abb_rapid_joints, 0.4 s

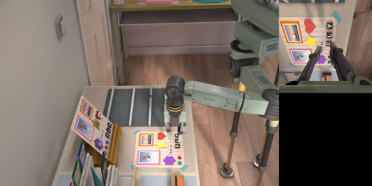R joints -79 98 78 110 79 99 80, 646 183 62, 0 0 -100, -93 37 0, 26. Torso joints 557. Base. Camera 1050 1100 1031, -22 -77 -60, -95 32 -6
MoveAbsJ [-79.2,97.6,77.8,109.7,78.8,98.6,79.7], vmax, fine, tool0;
g_MoveTo 26.2;
Set_torso [557.0];
Set_base [0.0,0.0,0.0];

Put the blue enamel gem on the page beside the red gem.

MoveAbsJ [-71.3,99.6,77.2,116.4,75.6,96.9,64.9], vmax, fine, tool0;
Set_base [-0.1,-0.1,0.0];
